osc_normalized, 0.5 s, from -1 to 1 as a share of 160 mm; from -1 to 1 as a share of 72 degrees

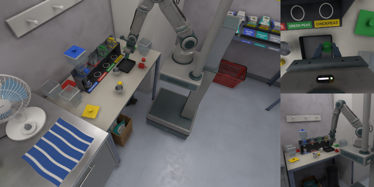R 498 104 74, 32 -2 -95, -2 -100 1, 33. Base. Camera -49 995 940, 25 -54 -80, -90 -43 0

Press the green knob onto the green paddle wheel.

[0.162, 0.407, 0.244, -0.012, -0.431, -0.007, 0.55, 0.000, 0.000, 0.000]
